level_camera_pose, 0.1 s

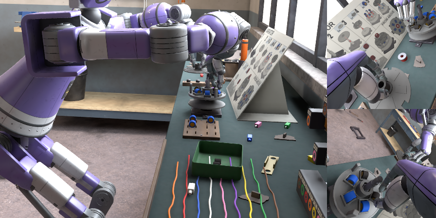R 184 302 1326, 13 99 6, -41 0 91, 9, tips 15 29 124, 15 64 125, 7 44 74, -10 40 66. L 146 288 1593, 0 100 0, -83 0 56, 16, tips 14 -29 124, 23 -60 125, 6 -60 125, -10 -43 55. Base. Camera 400, 1 29 96, 100 -2 0
R546575582513599506459500591009t500500500i500500500m500500500r500500500 L536572648500600500417500556016t500500500i500500500m500500500r500500500 B500500500

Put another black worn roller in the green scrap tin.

R546578581513599506459500591010i500499500 L536572648500600500417500556001t502481494i498510496m500510495
